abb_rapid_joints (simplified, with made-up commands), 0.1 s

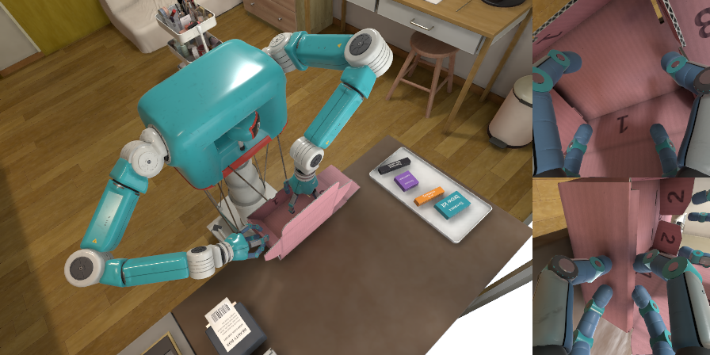R joints 30 70 -45 125 108 -39 -8, 350 -158 827, 6 84 -54, 73 34 59, 30, tips 0 -21 123, 22 0 124, 0 23 124, -21 0 123. L joints 113 33 -105 111 105 -50 14, 359 16 854, -2 -14 -99, -21 97 -13, 91, tips 0 52 123, 52 0 123, 0 -52 123, -52 0 123. Torso joints 361. Base. Camera 741 -309 1739, -49 28 -82, 66 74 -14
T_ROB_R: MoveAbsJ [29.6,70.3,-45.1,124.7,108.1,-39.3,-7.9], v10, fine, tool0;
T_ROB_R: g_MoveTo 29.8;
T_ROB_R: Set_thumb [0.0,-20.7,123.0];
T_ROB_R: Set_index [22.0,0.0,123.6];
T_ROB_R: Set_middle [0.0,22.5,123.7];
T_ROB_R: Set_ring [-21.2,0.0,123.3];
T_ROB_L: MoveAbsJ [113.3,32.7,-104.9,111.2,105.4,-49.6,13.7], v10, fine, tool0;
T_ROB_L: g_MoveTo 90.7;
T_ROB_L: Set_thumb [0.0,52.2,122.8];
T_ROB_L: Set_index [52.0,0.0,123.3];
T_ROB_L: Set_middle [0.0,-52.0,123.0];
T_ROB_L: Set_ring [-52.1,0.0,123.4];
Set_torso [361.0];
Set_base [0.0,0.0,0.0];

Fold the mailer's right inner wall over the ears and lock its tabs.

T_ROB_R: MoveAbsJ [29.4,69.5,-46.1,123.6,107.5,-39.8,-8.4], v80, fine, tool0;
T_ROB_R: g_MoveTo 14.7;
T_ROB_R: Set_thumb [0.0,-20.6,123.3];
T_ROB_R: Set_index [4.0,0.0,115.6];
T_ROB_R: Set_middle [0.0,0.5,113.7];
T_ROB_R: Set_ring [-20.2,0.0,124.2];
T_ROB_L: MoveAbsJ [114.2,33.0,-104.4,111.2,106.6,-55.3,4.3], v150, fine, tool0;
T_ROB_L: Set_thumb [0.0,52.3,122.8];
T_ROB_L: Set_index [52.4,0.0,123.3];
T_ROB_L: Set_middle [0.0,-51.5,123.6];
T_ROB_L: Set_ring [-52.4,0.0,123.4];
Set_base [0.2,0.0,0.0];
